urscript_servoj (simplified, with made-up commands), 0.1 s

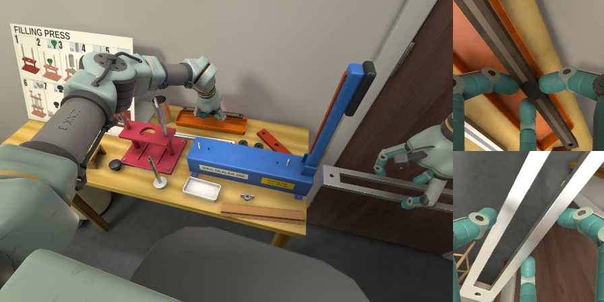R joints 101 53 -97 116 -118 108 -155, 442 -258 1070, 0 0 -100, 100 5 0, 68, tips 0 -44 147, 36 20 146, -36 20 146. L joints 86 25 -115 53 -104 57 23, 712 265 902, 34 2 -94, 93 9 34, 22, tips 0 20 132, 16 -9 132, -15 -10 132. Torso joints 443. Base. Head 17 50. Camera 101 22 1473, 61 19 -77, 29 -96 0
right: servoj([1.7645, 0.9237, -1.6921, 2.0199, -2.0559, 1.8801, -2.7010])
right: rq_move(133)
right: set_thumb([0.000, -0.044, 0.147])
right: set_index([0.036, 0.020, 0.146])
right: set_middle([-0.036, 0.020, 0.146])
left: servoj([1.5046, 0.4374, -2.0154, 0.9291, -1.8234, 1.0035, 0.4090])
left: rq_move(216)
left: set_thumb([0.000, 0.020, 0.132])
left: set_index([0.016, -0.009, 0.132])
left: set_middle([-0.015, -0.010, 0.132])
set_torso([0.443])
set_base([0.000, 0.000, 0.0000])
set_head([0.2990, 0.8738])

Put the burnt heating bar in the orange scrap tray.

right: servoj([1.7657, 0.9237, -1.6917, 2.0198, -2.0547, 1.8814, -2.7018])
right: rq_move(161)
right: set_thumb([0.000, -0.034, 0.144])
right: set_index([0.030, 0.013, 0.145])
right: set_middle([-0.030, 0.013, 0.145])
left: servoj([1.5080, 0.4390, -2.0173, 0.9372, -1.8267, 1.0047, 0.4158])
left: rq_move(243)
left: set_thumb([0.000, 0.018, 0.131])
left: set_index([0.014, -0.008, 0.130])
left: set_middle([-0.014, -0.008, 0.130])
set_base([0.000, 0.000, -0.0002])
set_head([0.2969, 0.8734])
